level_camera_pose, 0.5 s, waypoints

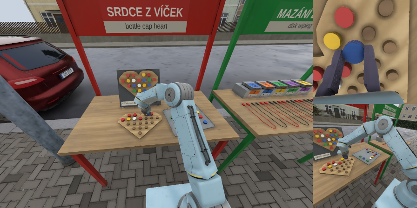R -55 585 615, 23 94 26, 77 -1 -63, 30. Base. Camera 658, 0 62 79, 100 0 0
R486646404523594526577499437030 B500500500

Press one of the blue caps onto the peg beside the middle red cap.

R481649402522594526577499437000
